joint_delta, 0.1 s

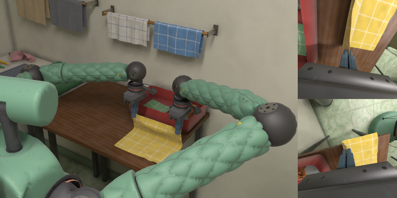R joints 121 40 -119 110 -67 77 -30, 715 -154 89, -7 0 -100, -100 -1 7, 2. L joints 92 36 -81 107 -82 100 163, 715 77 91, -8 0 -100, -100 -2 8, 2. Torso joints 457. Camera -357 -710 903, 73 48 -48, 56 -83 2

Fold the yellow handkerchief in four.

R526518485566439456554501 L502516498559459479535501
